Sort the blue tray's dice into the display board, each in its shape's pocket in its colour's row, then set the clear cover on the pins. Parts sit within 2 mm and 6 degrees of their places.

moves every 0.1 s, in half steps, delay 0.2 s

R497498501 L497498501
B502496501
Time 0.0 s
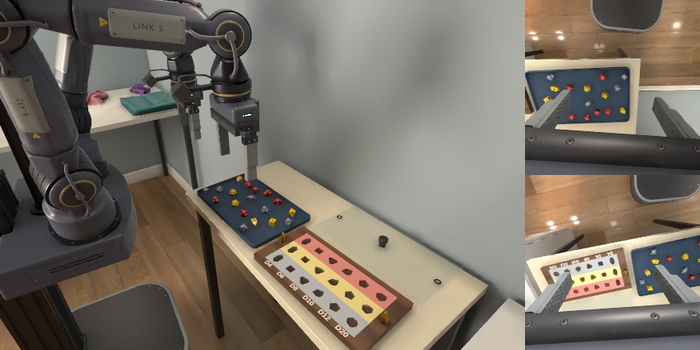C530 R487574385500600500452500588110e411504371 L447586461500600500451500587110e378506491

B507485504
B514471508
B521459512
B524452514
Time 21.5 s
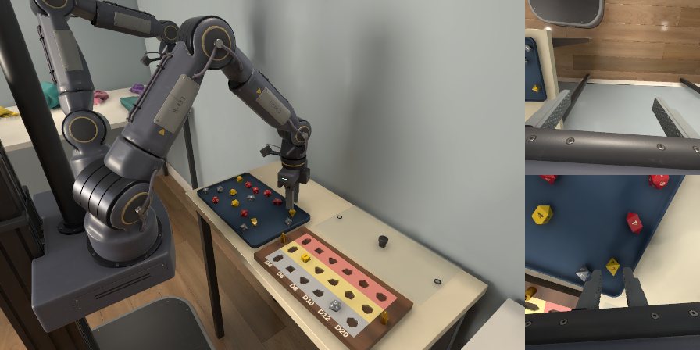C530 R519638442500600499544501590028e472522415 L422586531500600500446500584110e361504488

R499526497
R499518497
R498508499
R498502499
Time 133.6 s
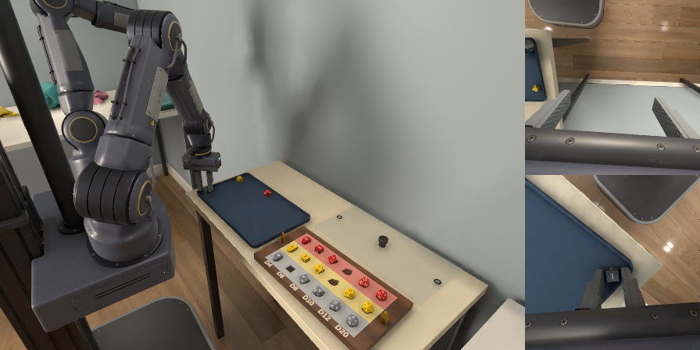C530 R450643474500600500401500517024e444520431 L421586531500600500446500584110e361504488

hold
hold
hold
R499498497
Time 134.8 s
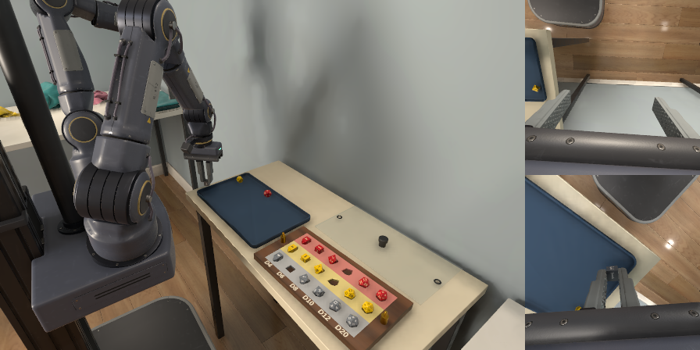C530 R453632470500600500403500523015e444514422 L421586531500600500446500584110e361504488

R560498415500520500500
R561500413500518500500
R561500411500518500500
R561498411498518499500e519490454
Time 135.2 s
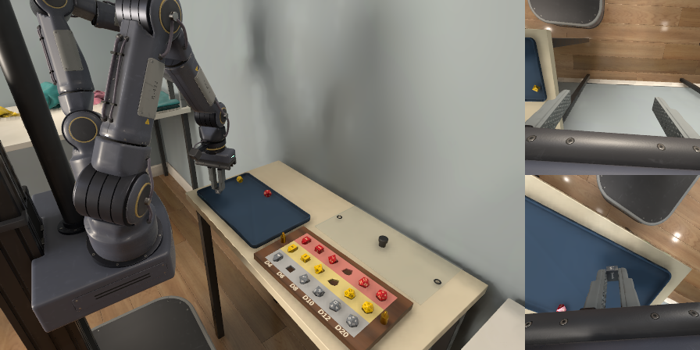C530 R466630452500600500407500537015e450509410 L422586531500600500446500584110e361504488

R561498411498518499500
R558498414498518499500
R560500411500520500500
R561500411501518498500
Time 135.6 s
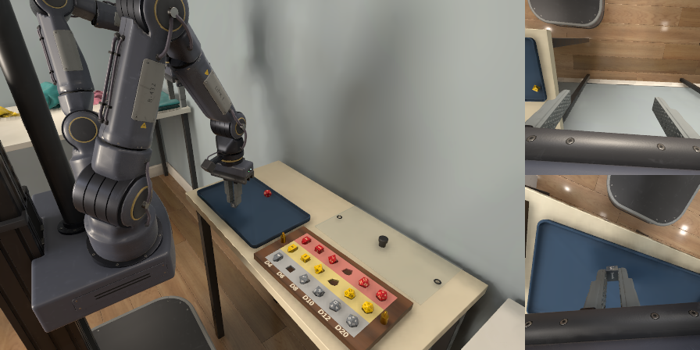C530 R478630436500600500412500548015e455507399 L422586531500600500446500584110e361504488

R561500413499518497500
R560498415498518499500
R560498415500518500500
R561500413500518500500
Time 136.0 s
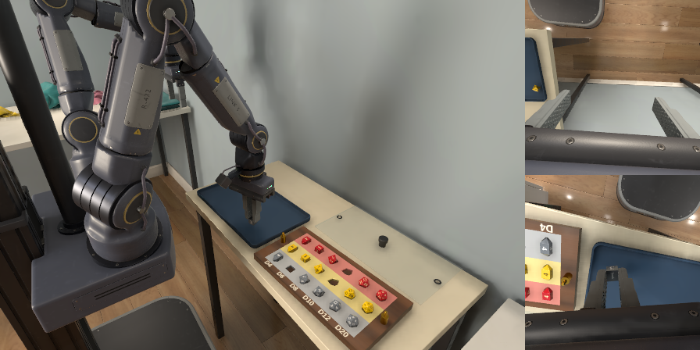C530 R493631415500600500421500561015e460506388 L422586531500600500446500584110e361504488

R561502411498518499500
R557504416498518499500
R549508430501518498500
R538512445501516498500
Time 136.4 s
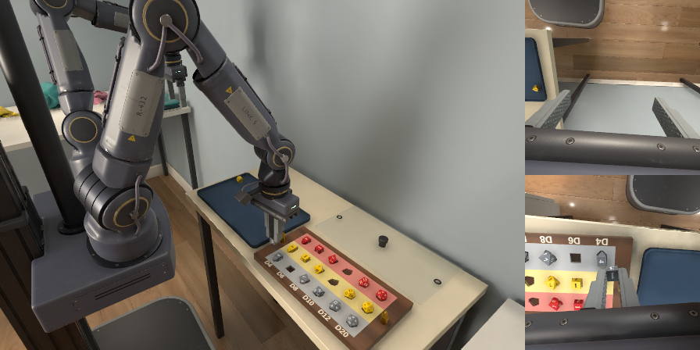C530 R505631398500600500429500570015e465508379 L422586531500600500446500584110e361504488

R523514464498510499500
R513514482498506499500
R505508494
R499500497500502500500
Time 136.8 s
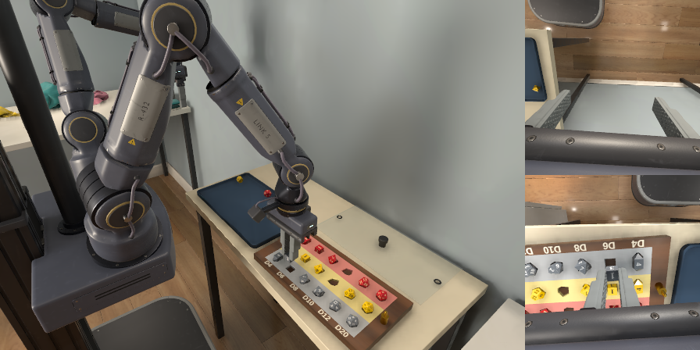C530 R514634386500600500437500578015e470510376 L422586531500600500446500584110e361504488

hold
hold
R498500499
hold
R497500501
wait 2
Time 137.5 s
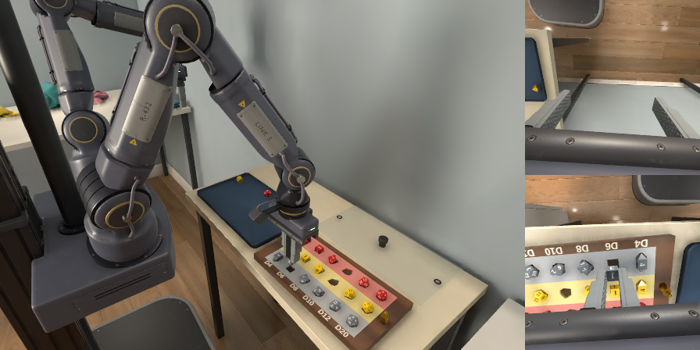C530 R514635385500600500439500579015e471511377 L422586531500600500446500584110e361504488

hold
R498510499
R498522499
R498528499
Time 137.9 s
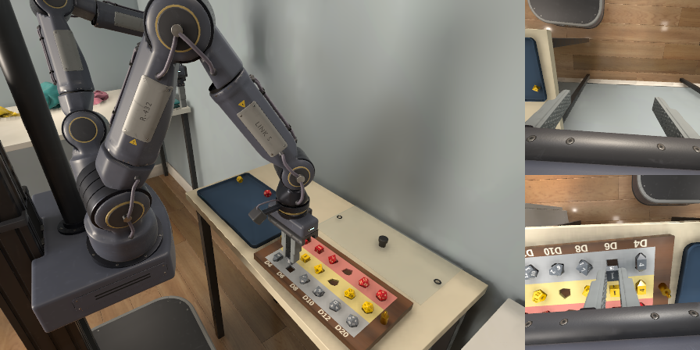C530 R514635385500600500439500579015e471511377 L422586531500600500446500584110e361504488

R498526499
R498518499
R498508499500500500510
R498502499500500500508
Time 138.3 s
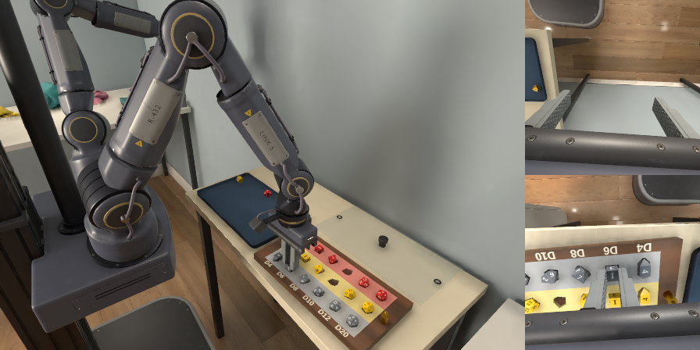C530 R514641385500600500438500579015e475514379 L422586531500600500446500584110e361504488

hold
hold
hold
hold
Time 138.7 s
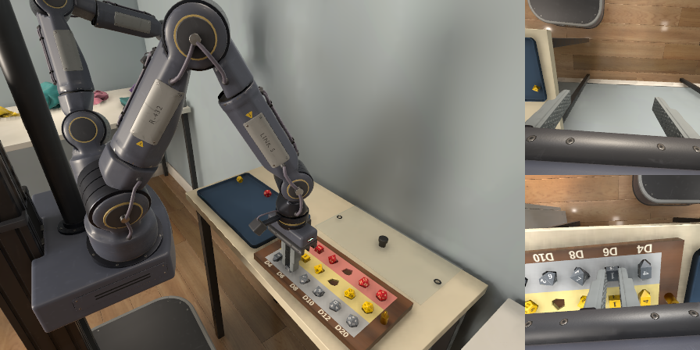C530 R514641385500600500438500579015e476514379 L422586531500600500446500584110e361504488

R498496499
R498484499
R498472499501502498500
R498464504501508498500
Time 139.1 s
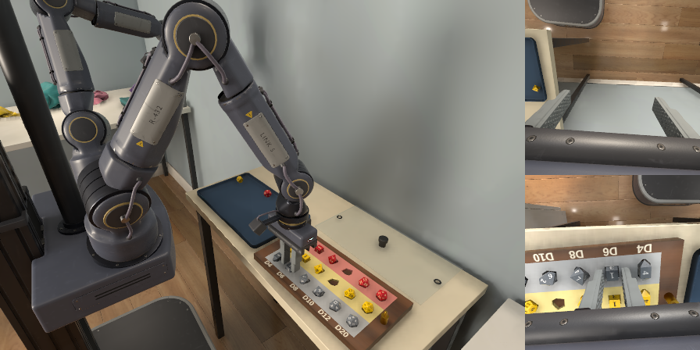C530 R514641385500600500438500579023e476514379 L422586531500600500446500584110e361504488

R494466513500514500509
R486480536500524500500e481488527
R478494558500532500500e486494546
R470498581500536500500
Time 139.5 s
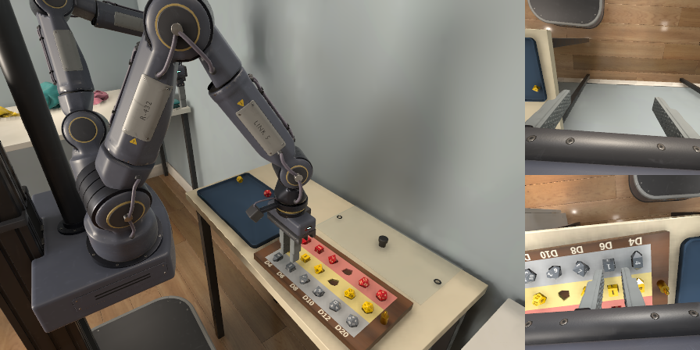C530 R513634388500600500445500584023e471511378 L422586531500600500446500584110e361504488

R467498595500538500500
R464500600500538500500
R464500600502538501500
R463498602502538501500
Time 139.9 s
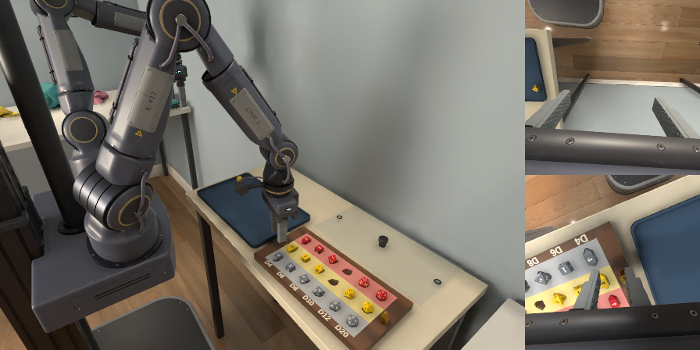C530 R508634403500600500467500594032e467510390 L422586531500600500446500584110e361504488

R463498602500536500500
R462500604500538500500
R466500601502538501500
R466498601502538501500
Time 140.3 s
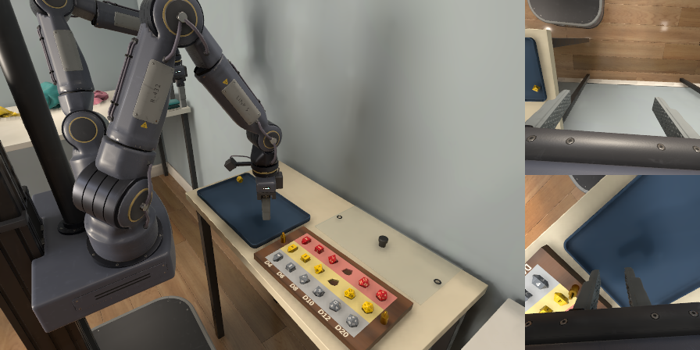C530 R499634429500600499498501600032e460511406 L422586531500600500446500584110e361504488

R465498603503538499500
R464500600503536499500
R463500602502538501500
R463498602500538500500e449536565
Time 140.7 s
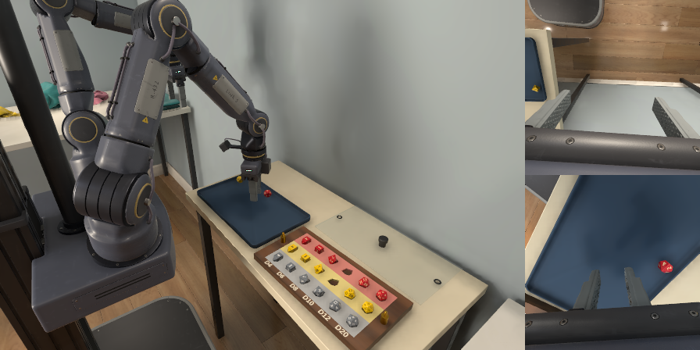C530 R492634451500600500527500596032e451515421 L422586531500600500446500584110e361504488

R465498598500536500500e451540561
R464502600502536501500
R467506599502538501500
R471510585503536499500
